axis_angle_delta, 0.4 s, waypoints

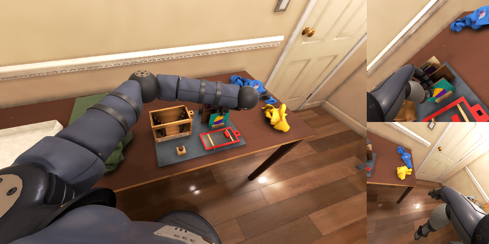R 386 -487 380, 0 0 -100, 100 0 0, 96, tips 15 -12 123, 21 106 124, 4 106 125, -13 107 122, -28 104 102. L 601 22 110, 8 6 -100, -82 -57 -10, 7, tips 15 -36 124, 23 -58 125, 6 -58 125, -10 -40 66, -21 -39 60. Base. Head 21 49. Camera 123 27 559, 61 23 -76, 35 -93 0

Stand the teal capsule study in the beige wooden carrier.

right position: 0.0 0.0 0.0
left position: 0.0 0.0 -0.4; rotation: -0.35 -0.93 0.14 0.1; gripper: 0.0; thumb: 0.0 -0.4 0.0; index: 0.0 0.7 0.0; middle: 0.0 0.5 0.0; ring: 0.0 0.0 0.0; little: 0.0 0.0 -0.1
base: 0.0 0.0 0.0
